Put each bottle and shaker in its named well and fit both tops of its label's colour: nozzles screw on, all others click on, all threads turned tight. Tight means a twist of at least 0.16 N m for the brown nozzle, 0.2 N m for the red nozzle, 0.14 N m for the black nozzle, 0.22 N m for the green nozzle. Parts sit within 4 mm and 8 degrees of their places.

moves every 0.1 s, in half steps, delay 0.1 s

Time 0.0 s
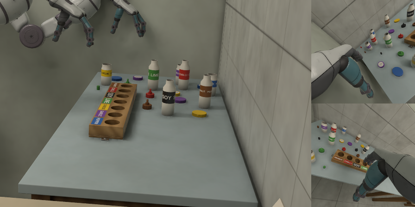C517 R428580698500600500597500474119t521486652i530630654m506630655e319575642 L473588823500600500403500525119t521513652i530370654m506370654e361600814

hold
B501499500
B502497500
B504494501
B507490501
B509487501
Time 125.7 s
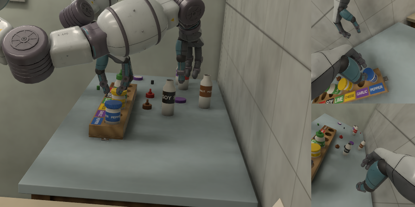C517 R532586607500600500542500591064t522516654i534600655m509600655e425566543 L475602610503600499400503492019t521462653i533422655m509422655e461512717

hold
hold
L514498518t500502500i500498500m500499500
L530496536t500505500i500495500m500495500
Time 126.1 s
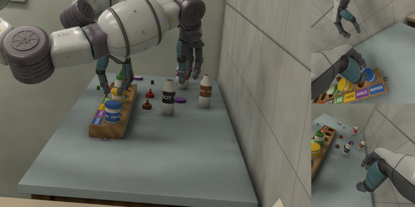C517 R532587607500600500542500591064t522516654i534600655m509600655e425566543 L475602610503600500400503492020t521462653i533422655m509422655e461512717

L548494558t500508500i500492500m500492500e488492567
L559494573t501511500i500490500m500490500e483492579
L566492583t501511500i500489500m500489500e478498588
L568494586t500512500i500489500m500489500e475500590
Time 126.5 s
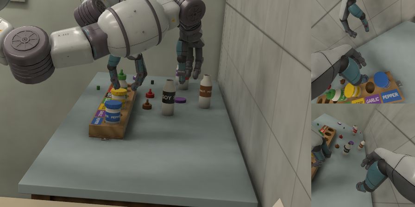C517 R532587607500600500542500591064t522516654i534600655m509600655e425566543 L486600624502600500400502492038t521471653i533413655m509413654e459511729

L572490586500500500500t500508500e471498587
L571490585e470500581
L569494586501500502500e470502572
L570492587e469504570
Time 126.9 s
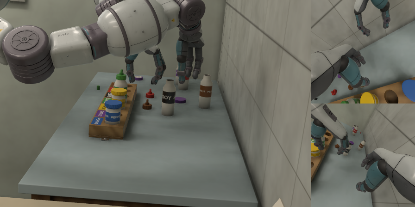C517 R532586607500600500542500591064t522516654i534600655m509600655e425566543 L498598640502600500400502492056t521480653i534404655m509404655e452511748

L570490587e467504567
L568496586e470506559
L568486579e471500549
L558502571e477508542
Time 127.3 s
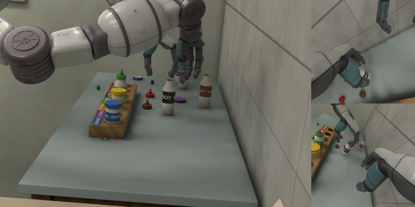C517 R533586607500600500542499591064t522516654i534600655m509600655e425566543 L515596661501600500400501492057t521481653i534404655m509403655e445512761

L542514550e485512528
L526520529
L511518512
hold
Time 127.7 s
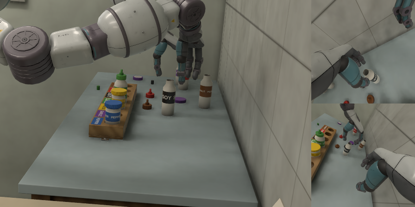C517 R532587607500600500542500591064t522516654i534600655m509600655e425566543 L522599671501600500400501492057t521481653i534404655m509403655e442514767

hold
hold
L499522498
L499546498
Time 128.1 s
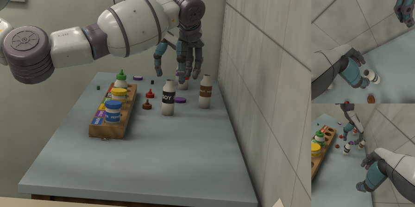C517 R532587607500600500542500591064t522516654i534600655m509600655e425566543 L523599671502600500400502492057t521481653i534404655m509403655e442514768

L500564500e511524487
L502566499
L500554500
L497536499
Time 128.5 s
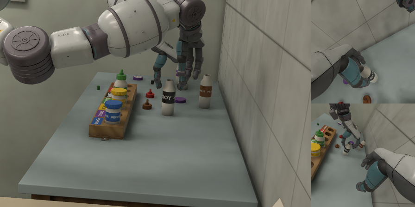C517 R532587607500600500542500591064t522516654i534600655m509600655e425566543 L523611671501600500400501492057t521481653i534404655m509403655e444519766

L500514500500500500500
L500506500
hold
Lt500496500i500502500m500502500
Lt500493500i500506500m500505500
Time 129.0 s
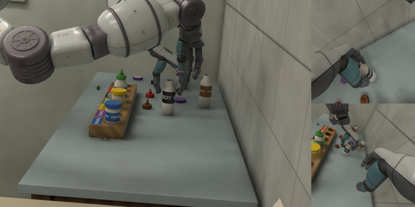C517 R532587607500600500542500591064t522516654i534600655m509600655e425566543 L523616671501600500400501492057t521481653i534404655m509403655e444522765

Lt500490500i500509500m500509500
Lt500494500i500511500m500511500
Lt500496500i500506500m500505500
Lt500498499i500501499m500500499
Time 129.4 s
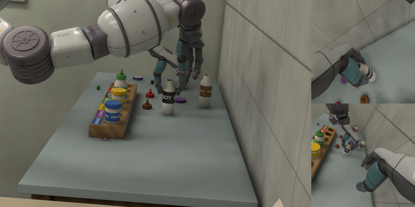C517 R532587607500600500542500591064t522516654i534600655m509600655e425566543 L523616671501600500400501492043t521474654i534411655m509411655e444522765

Lt501490498i500502499m500501499
Lt501485497i499505498m500504498
L498496501t501485497i499507498m500506498
L498482501i499508498m500507498
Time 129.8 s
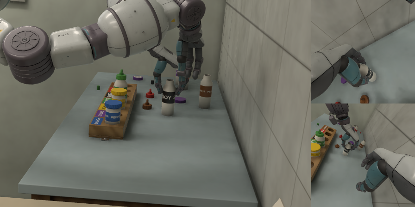C517 R532587607500600500542500591064t522516654i534600655m509600655e425566543 L523616671501600500400501492042t521473653i534411655m509411654e444522765

L495464503i499508499e494480505
L478454509e483474523
L457452518e475478534
L435458527e464484548
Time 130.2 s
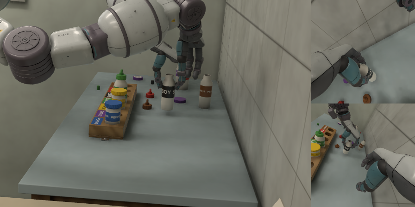C517 R532587607500600500542500591064t522516654i534600655m509600655e425566543 L522611671501600500400501492041t521472653i534411654m509411654e442519768

L420468533e457488556
L414476538e454492558
L408488539e450502560
L409488538e449506558
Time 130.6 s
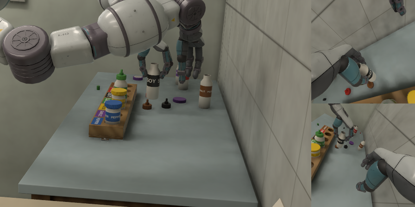C517 R532587607500600500542500591064t522516654i534600655m509600655e425566543 L505602678502600500400502492041t521472653i534412655m509411654e433516779

L413486536e448504556
L417496535e453510549
L430498530e458510540
L450510521e473510526
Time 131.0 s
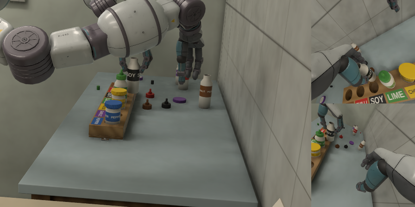C517 R532587607500600500542500591064t522516654i534600655m509600655e425566543 L486600685502600500400502492041t521472653i534412655m509411654e422518790

L472518510
L488516504
hold
hold
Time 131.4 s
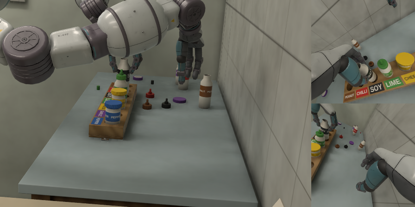C517 R532587607500600500542500591064t522516654i534600655m509600655e425566543 L478602688502600500400502492041t521472653i534412655m509411654e418520794

hold
L500508500498500501500
L500518500
L500526500
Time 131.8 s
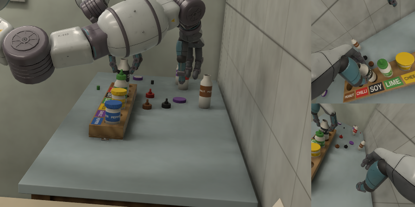C517 R532587607500600500542500591064t522516654i534600655m509600655e425566543 L478603688501600500400501492041t521472653i534412655m509411654e418520794

L502526499499498498500
L500528500
L500530500
L500528500e505506497
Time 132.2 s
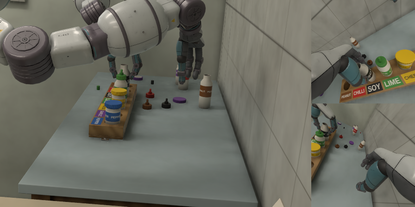C517 R532587607500600500542500591064t522516654i534600655m509600655e425566543 L479609688501600499400501491041t521472653i534412655m509411654e419523793

L498524501t502490498i499506499m499505499e506500495
L500516500t501496500i500502500m500502500e504502498
L500512500t500501500i500499500m500499500e501508502
L502502499e499502503
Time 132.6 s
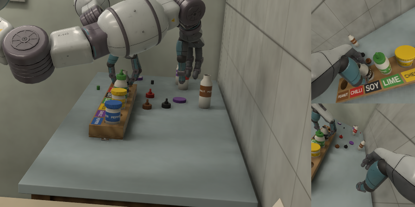C517 R532587607500600500542500591064t522516654i534600655m509600655e425566543 L478614688501600499400501491041t522473653i534411655m509411654e420524792

Li500499500m500499500e502498499
Lt500501500i500499500m500499500
Lt500503500i500497500m500497500
Lt500504500i500496500m500496500
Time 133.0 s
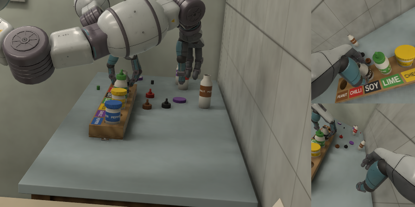C517 R532587607500600500542500591064t522516654i534600655m509600655e425566543 L479614688502600499400501491044t522474653i534410655m509410654e421524792

hold
Lm500499500
R498504510t500504500i500496500m500496500 L500488500
R497512529500498500500t500506500i500493500m500495500 L500470500
